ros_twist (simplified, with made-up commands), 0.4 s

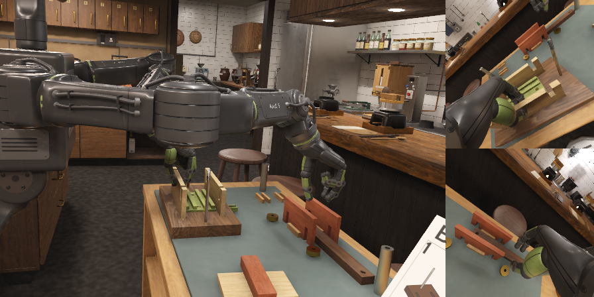R 638 -239 146, 0 0 -100, 100 0 0, 27, tips 15 26 125, 24 68 125, 6 68 125, -10 41 66, -22 39 59. L 368 7 104, -1 -3 -100, -100 2 1, 7, tips 15 -34 124, 23 -56 126, 6 -56 125, -10 -43 56, -22 -42 51. Base. Camera 179 -949 422, 29 93 -22, 96 -29 7

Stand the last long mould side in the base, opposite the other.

right_twist: {linear: {x: 0.000, y: 0.000, z: 0.000}, angular: {x: 0.00, y: 0.00, z: 0.00}}
right_gripper: {position: 0.027}
right_thumb: {thumb_x: 0.000, thumb_y: 0.000, thumb_z: 0.000}
right_index: {index_x: 0.000, index_y: 0.000, index_z: 0.000}
right_middle: {middle_x: 0.000, middle_y: 0.000, middle_z: 0.000}
right_ring: {ring_x: 0.000, ring_y: 0.000, ring_z: 0.000}
right_little: {little_x: 0.000, little_y: 0.000, little_z: 0.000}
left_twist: {linear: {x: 0.001, y: 0.000, z: -0.009}, angular: {x: 0.00, y: 0.00, z: 0.00}}
left_gripper: {position: 0.000}
left_thumb: {thumb_x: -0.002, thumb_y: 0.003, thumb_z: 0.002}
left_index: {index_x: 0.000, index_y: 0.000, index_z: 0.000}
left_middle: {middle_x: 0.000, middle_y: 0.000, middle_z: 0.000}
left_ring: {ring_x: 0.000, ring_y: 0.000, ring_z: 0.000}
left_little: {little_x: 0.000, little_y: 0.000, little_z: 0.000}
cmd_vel: {linear: {x: 0.000, y: 0.000}, angular: {z: 0.000}}
